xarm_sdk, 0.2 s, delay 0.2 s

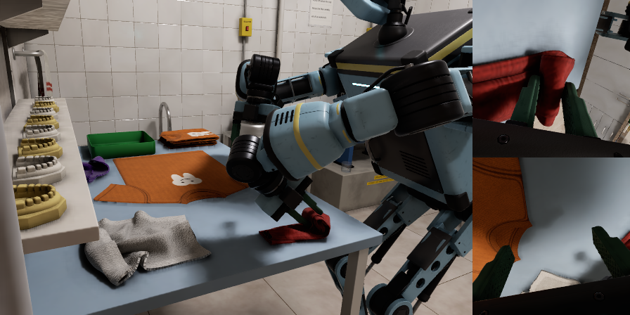R 503 -33 888, 19 16 -97, -66 75 0, 90. L 442 184 795, -74 0 -67, -67 0 74, 26. Base. Camera 828 797 1129, -31 -91 -28, -95 32 3
right.set_servo_cartesian([503.5, -33.1, 887.7, -179.7, 14.2, -138.8])
right.set_gripper_position(695)
left.set_servo_cartesian([442.2, 184.1, 795.0, 132.2, -0.1, -90.1])
left.set_gripper_position(204)
base.move(0.0, 0.0, 0.0)

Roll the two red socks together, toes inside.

right.set_servo_cartesian([503.8, -33.0, 887.7, -179.7, 14.2, -138.8])
left.set_servo_cartesian([459.5, 183.5, 814.7, 140.0, -0.1, -90.1])
left.set_gripper_position(265)
